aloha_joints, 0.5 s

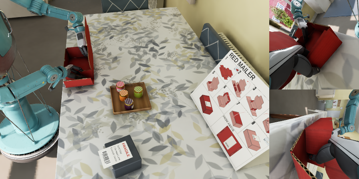R joints 22 36 -46 98 45 -24 -74, 499 -119 26, 77 3 -64, -3 100 1, 0, tips 15 40 124, 21 52 126, 5 53 125. L joints 44 24 -49 76 69 -59 -69, 520 101 23, 24 1 -97, 2 100 1, 12, tips 14 -33 124, 21 -59 124, 4 -60 124. Torso joints 319. Base. Camera 636 -1051 831, 11 69 -71, 99 -17 -1
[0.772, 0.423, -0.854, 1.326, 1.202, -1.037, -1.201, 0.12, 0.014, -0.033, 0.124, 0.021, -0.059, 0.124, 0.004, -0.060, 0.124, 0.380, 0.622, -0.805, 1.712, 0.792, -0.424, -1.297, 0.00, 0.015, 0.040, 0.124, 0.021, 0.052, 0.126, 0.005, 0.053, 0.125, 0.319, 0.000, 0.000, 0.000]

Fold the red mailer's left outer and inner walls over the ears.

[0.795, 0.406, -0.894, 1.351, 1.107, -1.061, -1.091, 0.00, 0.019, -0.067, 0.108, 0.020, -0.043, 0.118, 0.004, -0.052, 0.121, 0.372, 0.620, -0.821, 1.684, 0.790, -0.370, -1.328, 0.00, 0.018, 0.061, 0.115, 0.020, 0.037, 0.119, 0.005, 0.047, 0.122, 0.319, 0.000, 0.000, 0.000]
